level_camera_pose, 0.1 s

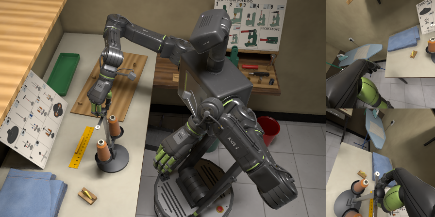R -217 953 818, -1 100 1, -54 0 -84, 21, tips 15 29 124, 24 63 125, 7 67 126, -10 40 60, -21 40 54. L 49 864 548, 0 100 1, 89 -1 45, 96, tips 15 12 123, 21 -106 124, 4 -106 125, -13 -107 122, -28 -104 102. Base. Camera 1311, 2 75 66, 100 -2 0
R446738455499600501446500416021t500500500i500500500m500500500r500500500l500500500 L512716387500600501589499545096t500500500i500500500m500500500r500500500l500500500 B500500500

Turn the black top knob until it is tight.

R446738454500600501415500448007t501511497i499496498m500491497r500501498l500500499
